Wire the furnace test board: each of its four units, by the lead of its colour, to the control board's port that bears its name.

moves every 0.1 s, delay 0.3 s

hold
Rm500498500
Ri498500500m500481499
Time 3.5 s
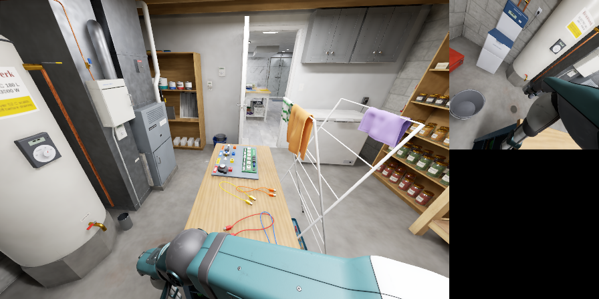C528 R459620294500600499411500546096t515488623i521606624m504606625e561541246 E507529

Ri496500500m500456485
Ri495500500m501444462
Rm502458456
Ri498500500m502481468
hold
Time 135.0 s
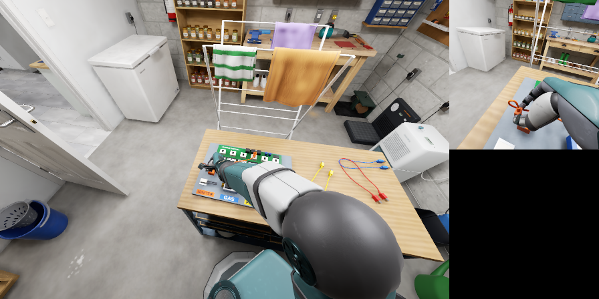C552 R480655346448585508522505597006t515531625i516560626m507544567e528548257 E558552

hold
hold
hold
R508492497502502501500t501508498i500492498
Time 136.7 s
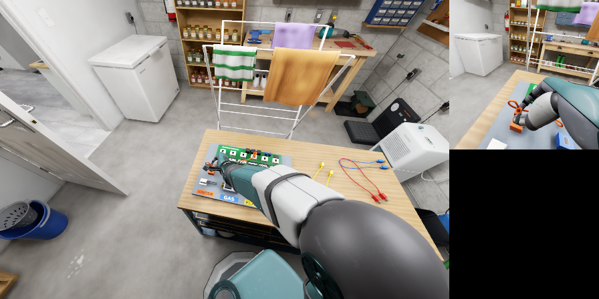C552 R485651344446583513526502597006t515531625i516560626m507544564e531545253 E558552

R500505499
R500505499
R501505500
R501505500t501510497m500500499
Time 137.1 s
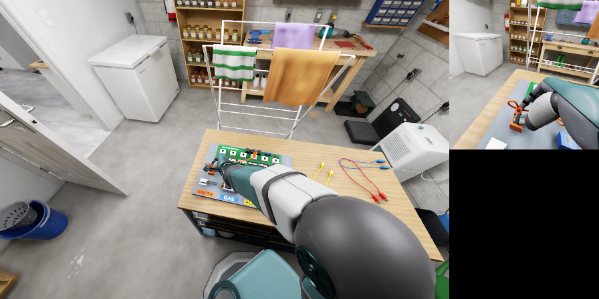C552 R485654344446583513526502597006t515531625i516560626m507544564e531546255 E558552

Rt501512497i501490497
Rt501513496i502488496
R500503500t501514496i502486496m500501499
Rt501516495i502485495
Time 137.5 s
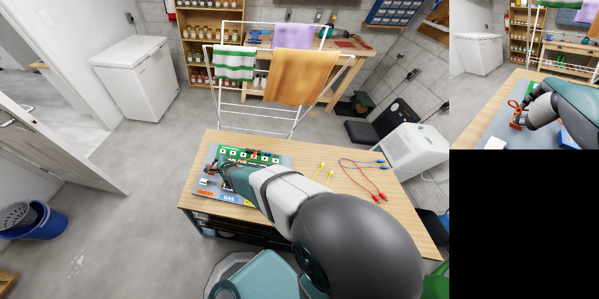C552 R485655344446583513526501597006t515531625i516559625m507544564e530546256 E558552

Rt502521493i503480492
R500503500499501501500t503532486i506469484m500500501
R501503500499502502500t504538481i507464479m500499500
R501503500499502502500i507464479
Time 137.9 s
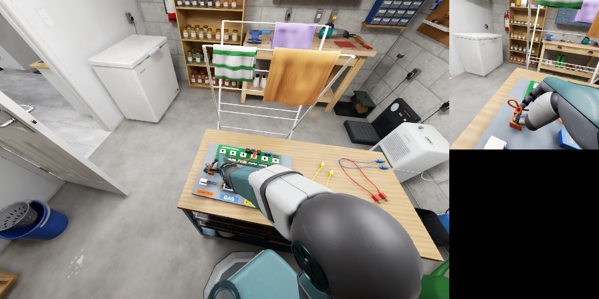C552 R485655344446583513526501597005t516532625i516559626m507545563e530546256 E558552

R501504500m500500499
R501507500
R501510499
R500512499
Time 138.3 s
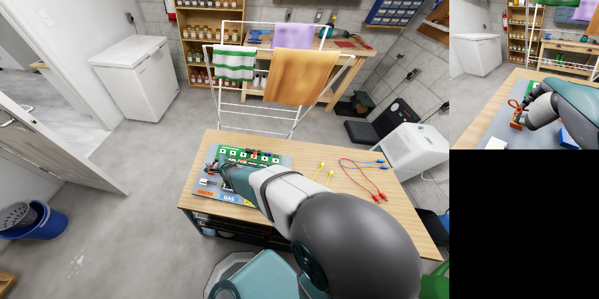C552 R485656344444582514528503596004t515533624i516559625m507545563e530546256 E558552

R501515498
R500517497
R500518496
R500515496
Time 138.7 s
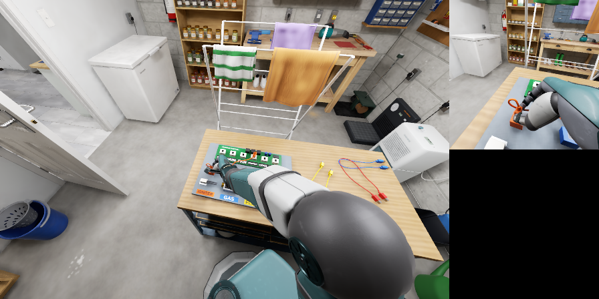C552 R485657345444581514528502596004t516533624i516559625m507545563e530547257 E558552

R500514497
R500508500
R501503501
R501499502
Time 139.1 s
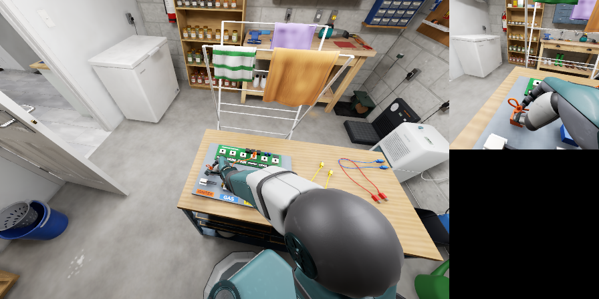C552 R485659344443581515528502596003t517534624i516560625m507545563e529548259 E558552

R500498502
R500498501
hold
R501498501
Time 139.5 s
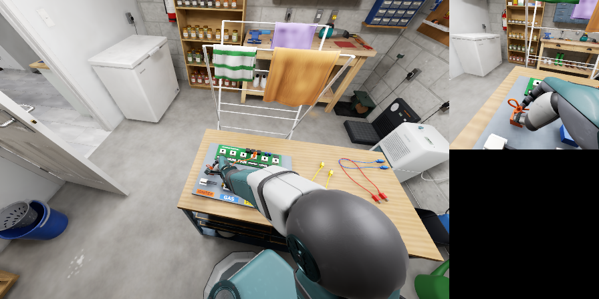C552 R485658344444582514528503596004t516533624i516559625m507545563e530547257 E558552

hold
Ri508463480
Rt503527488i505473487m500500502
Rt501507497i502494497m499499507
Rt500492500i500510499m499497508
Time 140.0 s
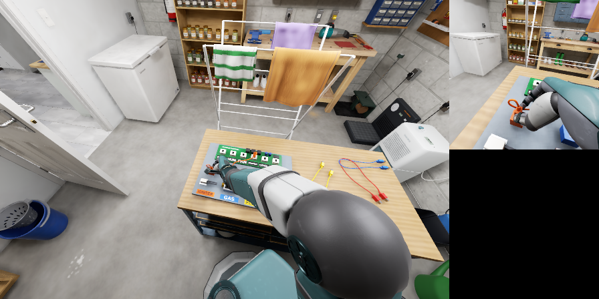C552 R485658344444582513528503596004t515533624i516559626m507545563e530547257 E558552

Rt500490500i499512500m499499508
Rt500490500i498513500m500500505
Ri499506501m500501503
Rt500498500i500501500m500500502
R500499499i500499500
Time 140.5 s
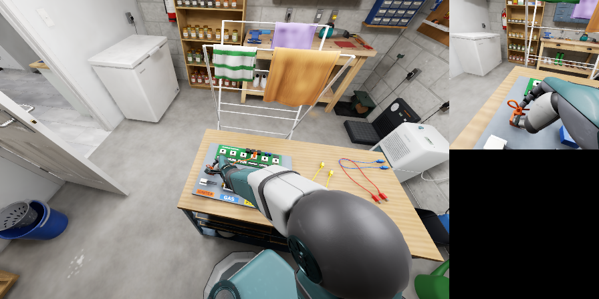C552 R485657344444582514528503596015t515526624i516568625m506543571e530547257 E558552

R503491498500500500500m500500501
R506481497500501500500t500501500
R509468497
R509460497500501500500
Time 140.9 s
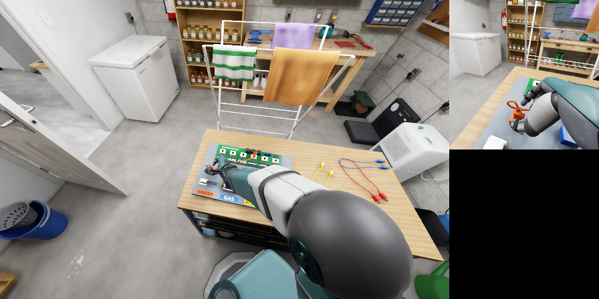C552 R485657344444582514528503596021t515522624i515572625m506543574e530546256 E558552

R507461498500501500500
R504469499
R501482500
R500493500
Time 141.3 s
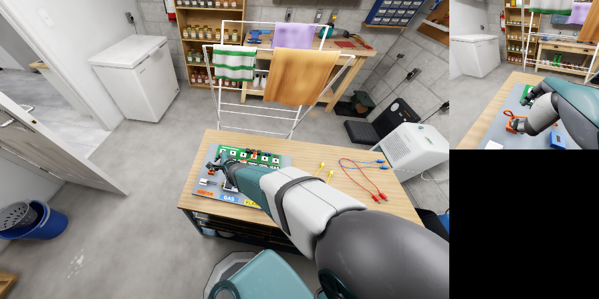C552 R488645343444582515529503596020t515522624i515572625m506543574e534541248 E558552

hold
hold
R492500500503492494500t500504500i500496500
R484500499506484488500t501508499i501492499m500500499
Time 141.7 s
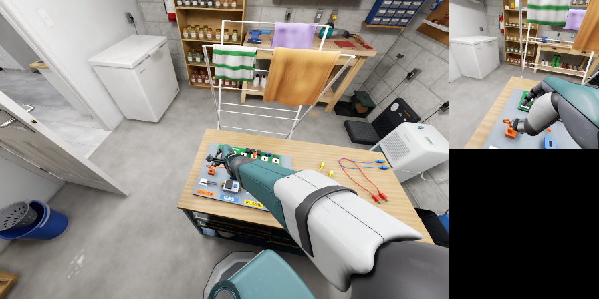C552 R489637343445582515530503595020t515523624i515572625m506543574e536539243 E558552

R477499499508479483500t500503500i500496500m500501500
R474498499510477482500t500509498i501490498m500500499
R473498499511476481500t502521494i503479493m500500497
R473499498511475481500t500504499i500495499m500500501
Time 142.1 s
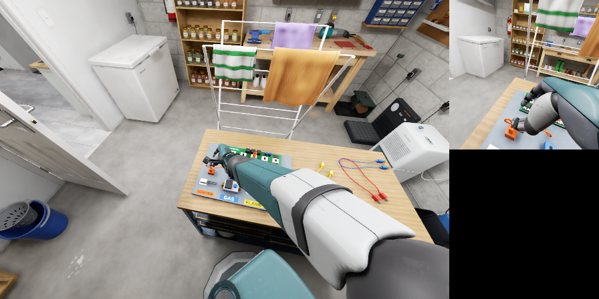C552 R486637343450586513519497598015t516526624i516568625m506543574e535539244 E558552

R472500497511475481500t499492502i498509502
R473500497512476481500
R473500496513476481500
R472500496513476482500
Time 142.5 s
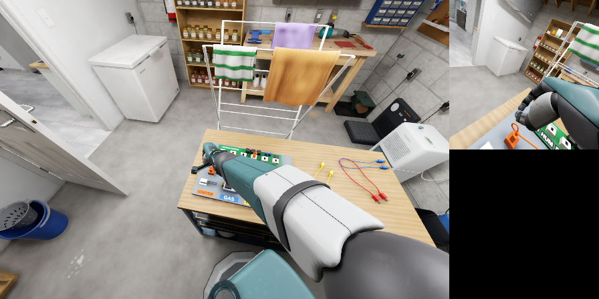C552 R476637343472595513482482597000t517540621i518553621m506543572e532540245 E558552

R473500496513476482500
R473500496514476482500
R473501495514476482500
R474501495515476482500
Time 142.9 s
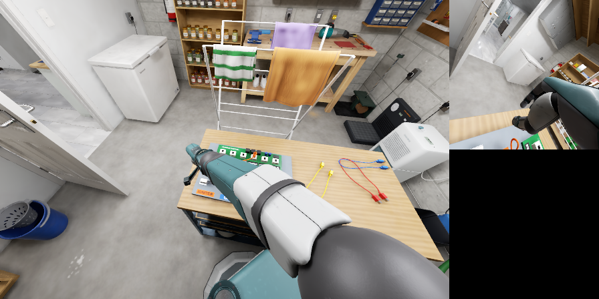C552 R466637342492597524444476579013t515527624i515566625m506544575e527542247 E558552

R474501496515477482500
R474501496516477483500
R475501495516477483500
R475502495516477483500
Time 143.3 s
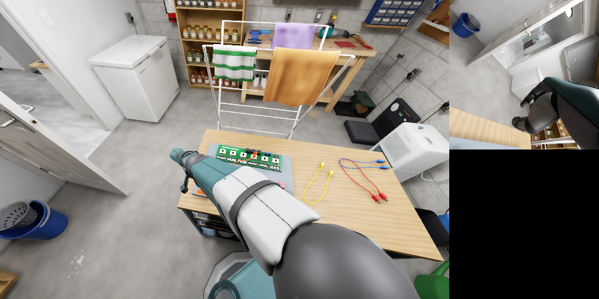C552 R455637341507588546412483545014t515527624i515566625m506544575e521545248 E558552

R477502496515479484500
R480502497514482486500
R485501497511486490500
R490500497508491493500
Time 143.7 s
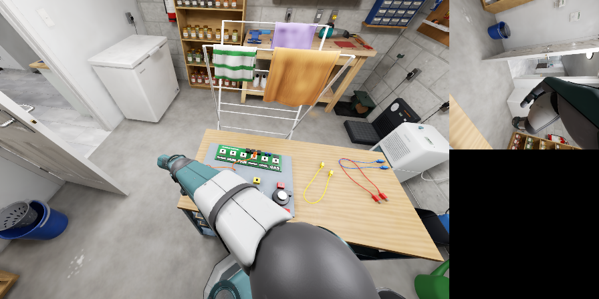C552 R445637340509575566401498516014t515527624i515566625m506544575e517546248 E558552

R495500498
R498500499501499499500
hold
R500500500500500500500
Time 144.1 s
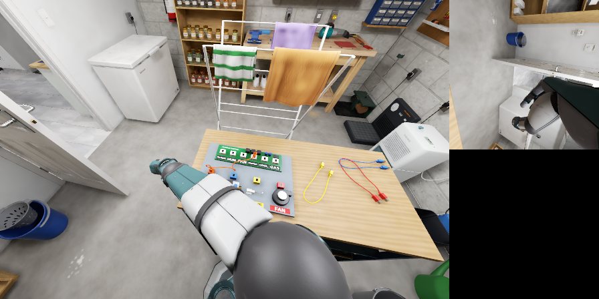C552 R439637340505562579401513496014t515527624i515566625m506544575e514548249 E558552

hold
B500500494
B500500483
B500500470
B500500458
R501499500 B500500447
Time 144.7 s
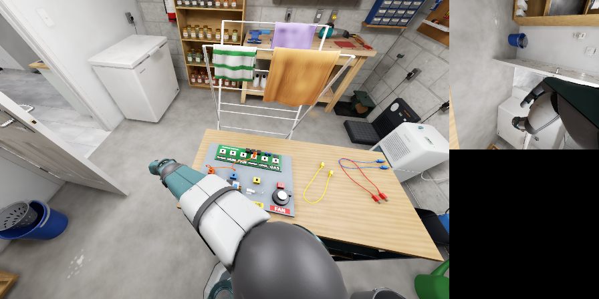C552 R438637340505561579401514495014t515527624i515566625m506544575e514548249 E558552

B499500437
R501500500 B499500430
R501500500 B499500425
B500500422
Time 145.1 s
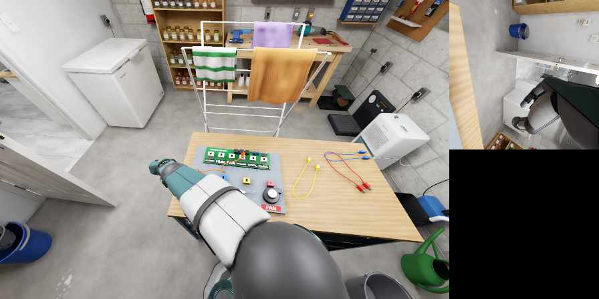C552 R439637340505561579401514495014t515527624i515566625m506544575e514548249 E558552

B500500420
R502500500 B499500419
B500500422
B501500427
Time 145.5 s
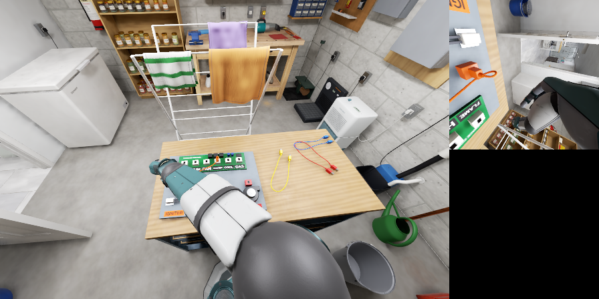C552 R439637340505561579401515495014t515527624i515566625m506544575e515548248 E558552

B500500434
B500500442
R500500497 B500500452
B501500463
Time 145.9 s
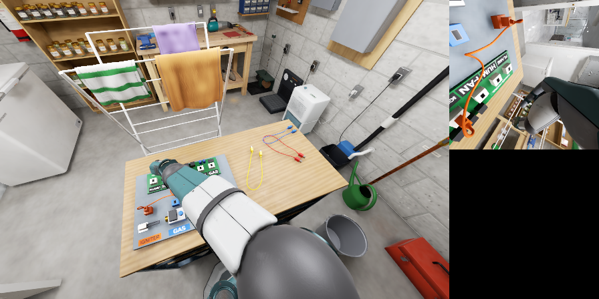C552 R440636338505561579401514495014t515527624i515567625m506544575e516547246 E558552

R499500498 B500500474
B500500486
R499500498 B503500496
B513500501
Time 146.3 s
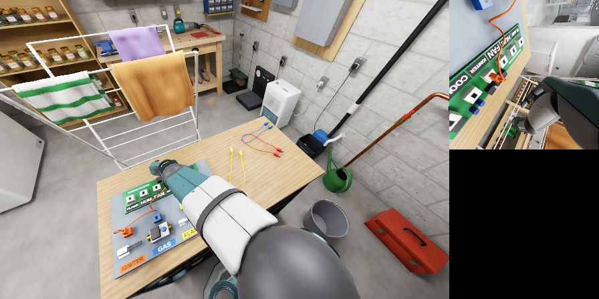C552 R440637338505561579401514495014t515527624i515567625m506544575e517547245 E558552

B525500502
B537500501
B548500501
B556500501
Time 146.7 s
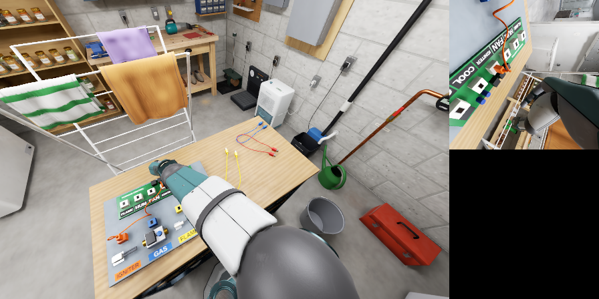C552 R440636338505561579401515495014t515527624i515567625m506544575e517547246 E558552

B562500501
B565500501
B566500501
B564500502
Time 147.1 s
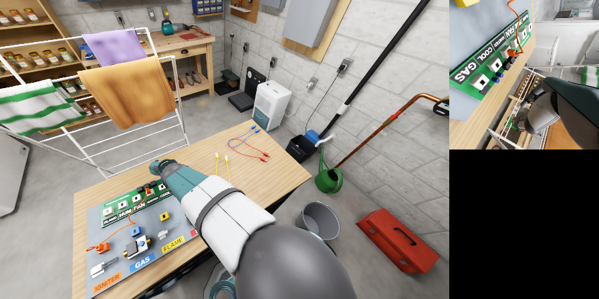C552 R440637338505561579401514495014t515527624i515567625m506544575e516547246 E558552

B560500502
B553500502
B543500501
B532500501
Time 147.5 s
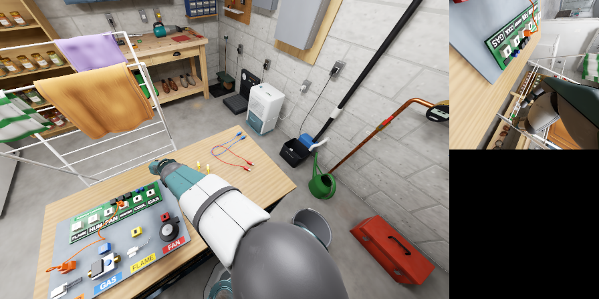C552 R438637340505561579401514495014t515527624i515567625m506544575e514548248 E558552

B520500500
hold
hold
R499500499
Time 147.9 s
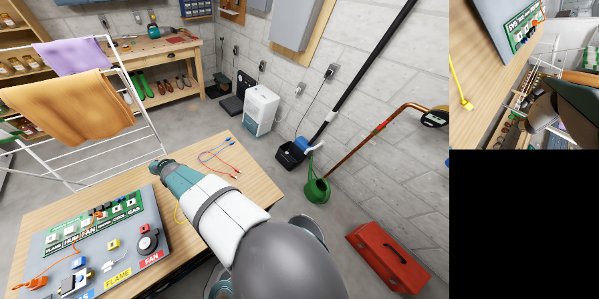C552 R438637340505561579401514495014t515527624i515567625m506544575e514548249 E558552

hold
hold
hold
R501502500
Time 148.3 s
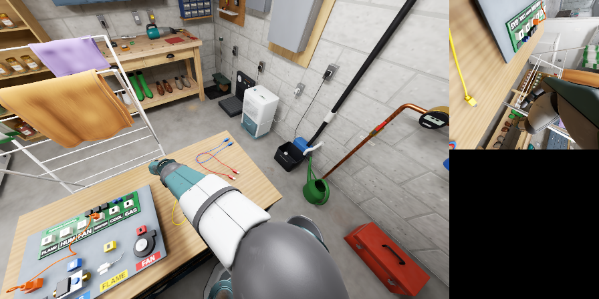C552 R438637340505561579401514495014t515527624i515567625m506544575e514548249 E558552

R504513501
R508526501500501500500
R511535502500502500500
R513539502500502500500
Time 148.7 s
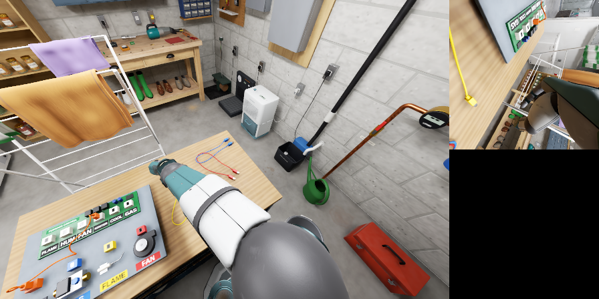C552 R438637340505561579401514495014t515527624i515567625m506544575e514548249 E558552

R512534502
R509527501500501500500
R505515500
hold
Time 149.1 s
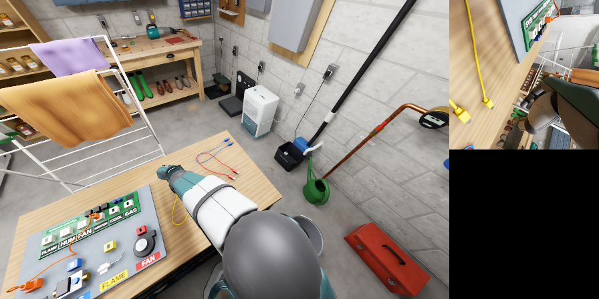C552 R442650341506561579401514497014t515527624i515567625m506544575e511553253 E558552

hold
hold
hold
R501509498i500501500
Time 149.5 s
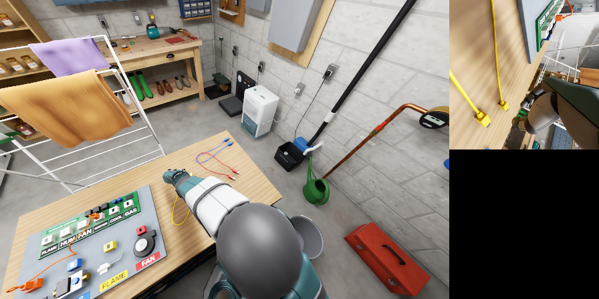C552 R445658341507561579401514498014t515527624i515567625m506544575e510555256 E558552

R501518497t500504500i500497500m500500499
R501522498t500499500i500501500
R501520500t500503500i500497500
R501516502t500499500i500501500
R501512502t500504500i500497500
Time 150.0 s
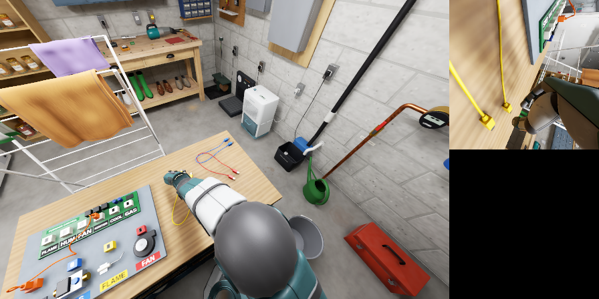C552 R445661340507561579401514498013t515527624i515566625m506544574e508557257 E558552

R500506501500500500500t501507499i501494499m500500497
hold
Rt500498500i500501500m500500501
Rt499501501i499499501m500500503
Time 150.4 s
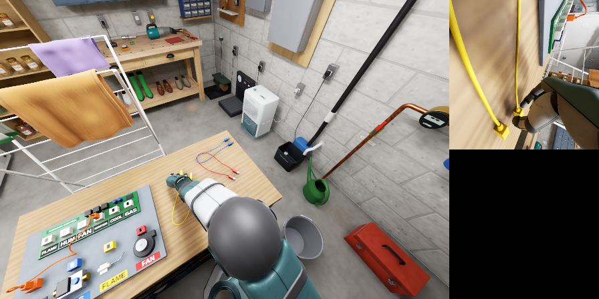C552 R446668341507561579401515498011t515529624i515565625m506544574e506561260 E558552

Rt499500500i499500500m500500502
Rt500506499i500496499m500500498
Rt501506498i501494498m500500497
R500500501499501500500t500503500i500497500m500500497
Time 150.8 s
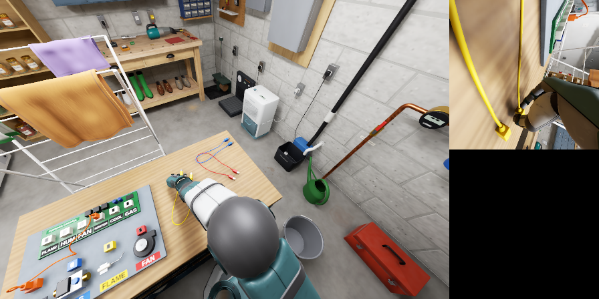C552 R445669341507561579401515498006t515532624i516562625m506543573e506561260 E558552

R500501501496503501500i500498500m500500497
R500502502492506502500m500500497
R500502502488509503500
R500501502486510503500t500504498m500500498
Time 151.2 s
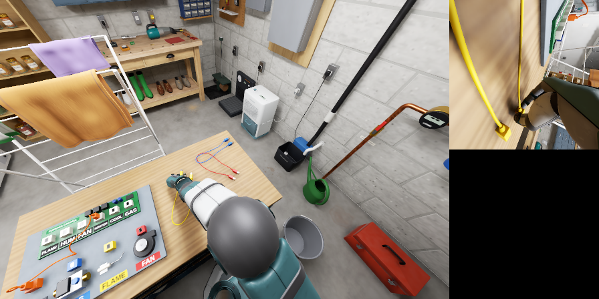C552 R445669341508561579401514498002t515534624i516560625m506544571e506561260 E558552

R500502502487509502500t501505498i501497499m500500498
R500502502489508501500t501506498m500500498
Ri501496499m500500497
hold
